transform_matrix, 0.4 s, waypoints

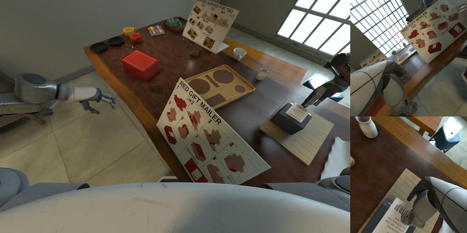R 528 -674 93, -43 53 -74, 47 -57 -68, 23, tips 14 24 134, 16 78 136, 7 47 80, -10 44 71. L 475 332 133, 7 -15 -99, -42 89 -16, 60, tips 12 -13 134, 26 -89 135, 7 -89 135, -11 -43 71. Base. Head 0 57. Camera 125 -1 615, 54 0 -84, 0 -100 0
right matrix: 0.775 0.466 -0.426 0.528 0.632 -0.569 0.526 -0.674 0.003 -0.677 -0.736 0.093; gripper: 0.023; thumb: 0.014 0.024 0.134; index: 0.016 0.078 0.136; middle: 0.007 0.047 0.080; ring: -0.010 0.044 0.071
left matrix: -0.903 -0.424 0.069 0.475 -0.429 0.891 -0.149 0.332 0.001 -0.164 -0.986 0.133; gripper: 0.060; thumb: 0.012 -0.013 0.134; index: 0.026 -0.089 0.135; middle: 0.007 -0.089 0.135; ring: -0.011 -0.043 0.071
base: 0.000 0.000 0.000
head: 0.000 0.998

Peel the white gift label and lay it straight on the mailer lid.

right matrix: 0.775 0.445 -0.449 0.521 0.632 -0.548 0.548 -0.667 -0.002 -0.708 -0.706 0.092; gripper: 0.022; middle: 0.006 0.047 0.080; ring: -0.011 0.044 0.071
left matrix: -0.903 -0.424 0.070 0.474 -0.429 0.891 -0.150 0.332 0.001 -0.166 -0.986 0.133; thumb: 0.012 -0.013 0.133; ring: -0.011 -0.044 0.070
head: 0.002 0.997
